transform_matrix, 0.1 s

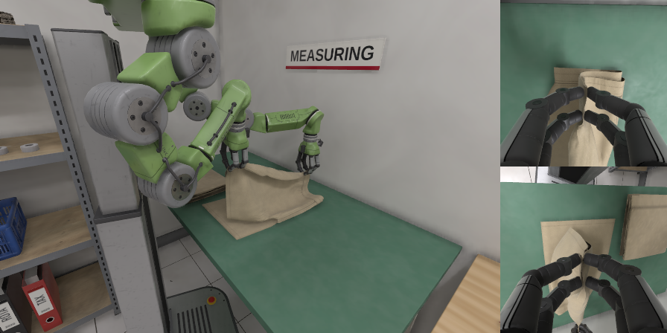R 235 -15 251, 2 29 -96, -28 92 27, 0, tips 18 -9 144, 18 7 144, -18 8 144, -18 -8 145. L 620 104 122, 0 0 -100, 28 -96 0, 0, tips 18 9 144, 18 -7 144, -18 -8 144, -18 7 144. Base. Camera 25 -747 566, 32 86 -39, 94 -34 1
right matrix: -0.961 -0.276 0.022 0.235 -0.258 0.922 0.288 -0.015 -0.100 0.271 -0.957 0.251; gripper: 0.000; thumb: 0.018 -0.009 0.144; index: 0.018 0.007 0.144; middle: -0.018 0.008 0.144; ring: -0.018 -0.008 0.145
left matrix: 0.960 0.281 0.000 0.620 0.281 -0.960 0.000 0.104 0.000 0.000 -1.000 0.122; gripper: 0.000; thumb: 0.018 0.009 0.144; index: 0.018 -0.007 0.144; middle: -0.018 -0.008 0.144; ring: -0.018 0.007 0.144
base: 0.000 0.000 0.000

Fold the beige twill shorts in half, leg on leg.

right matrix: -0.962 -0.270 0.032 0.235 -0.248 0.920 0.302 -0.019 -0.111 0.283 -0.953 0.257; thumb: 0.018 0.018 0.127; index: 0.018 -0.030 0.116; middle: -0.018 -0.030 0.117; ring: -0.018 0.031 0.116
left matrix: 0.960 0.281 -0.001 0.622 0.281 -0.960 0.001 0.098 -0.001 -0.001 -1.000 0.128; thumb: 0.018 -0.017 0.128; index: 0.018 0.030 0.117; middle: -0.018 0.029 0.117; ring: -0.018 -0.030 0.116
